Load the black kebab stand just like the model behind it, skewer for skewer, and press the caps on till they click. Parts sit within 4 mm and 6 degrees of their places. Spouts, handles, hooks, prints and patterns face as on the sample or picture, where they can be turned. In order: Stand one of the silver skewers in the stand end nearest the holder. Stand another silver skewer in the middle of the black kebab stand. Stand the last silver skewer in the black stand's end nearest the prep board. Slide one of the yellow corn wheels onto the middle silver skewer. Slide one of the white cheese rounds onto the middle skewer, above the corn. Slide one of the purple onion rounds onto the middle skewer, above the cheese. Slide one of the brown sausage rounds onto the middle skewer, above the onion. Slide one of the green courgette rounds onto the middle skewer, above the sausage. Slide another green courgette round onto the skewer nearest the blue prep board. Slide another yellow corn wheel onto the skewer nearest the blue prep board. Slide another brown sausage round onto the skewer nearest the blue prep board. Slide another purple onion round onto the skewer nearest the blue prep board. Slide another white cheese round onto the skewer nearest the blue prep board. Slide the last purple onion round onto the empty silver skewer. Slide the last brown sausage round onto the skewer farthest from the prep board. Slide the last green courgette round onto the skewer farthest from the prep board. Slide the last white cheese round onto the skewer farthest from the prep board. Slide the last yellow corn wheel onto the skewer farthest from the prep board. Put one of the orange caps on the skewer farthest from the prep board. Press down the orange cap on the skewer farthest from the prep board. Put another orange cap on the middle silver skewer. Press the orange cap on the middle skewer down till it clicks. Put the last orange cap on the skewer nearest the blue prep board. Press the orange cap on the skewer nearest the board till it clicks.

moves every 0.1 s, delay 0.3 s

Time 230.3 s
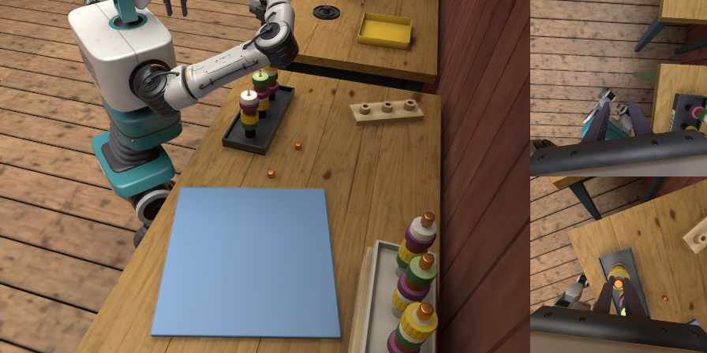C547 R503674541501600502571501430021e506623467 L426662586501600500600499490040e370614632

R499493500
hold
hold
hold
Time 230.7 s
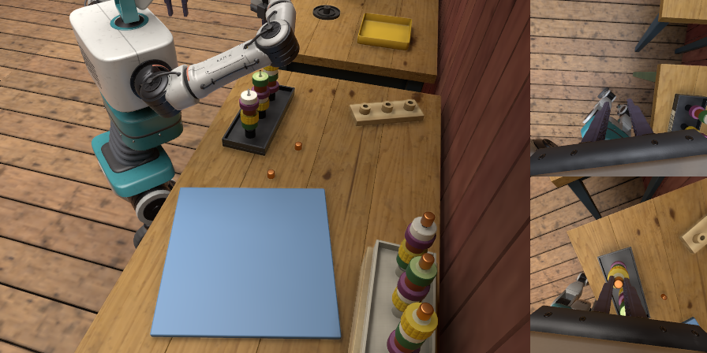C547 R504672541500600500571500430021e506622468 L427662586501600500600499490040e370614632

hold
R500503500e499498499
R500506500
hold
R500502500
hold
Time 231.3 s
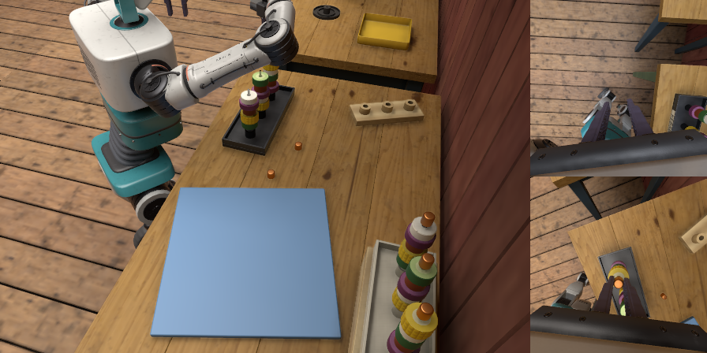C547 R504672541500600500571500430021e505621468 L427661586501600500600499490040e370614632

hold
hold
R500505500
R500511500
R500514499
